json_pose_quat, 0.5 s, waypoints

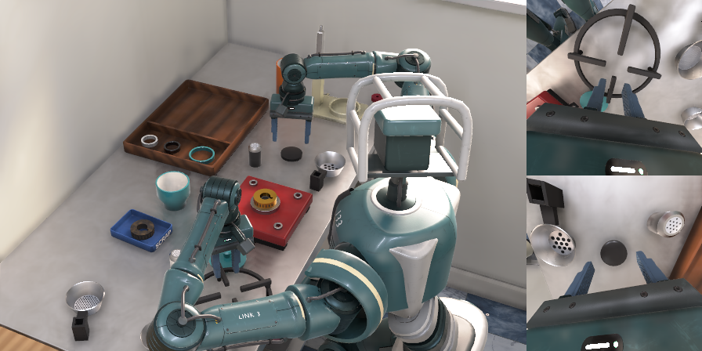R 441 -336 71, -1 3 -100, 92 39 0, 76. L 315 189 99, 0 -1 -100, 64 77 -1, 30. Base. Camera -286 1073 1202, 39 -68 -62, -87 -50 0
{"right": {"position": [0.441, -0.336, 0.071], "rotation": [0.011, -0.553, -0.833, -0.008], "gripper": 0.076}, "left": {"position": [0.315, 0.189, 0.099], "rotation": [0.001, -0.339, -0.941, 0.004], "gripper": 0.030}, "base": [0.000, 0.000, 0.000]}

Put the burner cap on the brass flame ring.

{"right": {"position": [0.441, -0.342, 0.015], "rotation": [0.009, -0.553, -0.833, -0.006]}, "left": {"position": [0.315, 0.189, 0.098], "rotation": [0.001, -0.338, -0.941, 0.005]}}
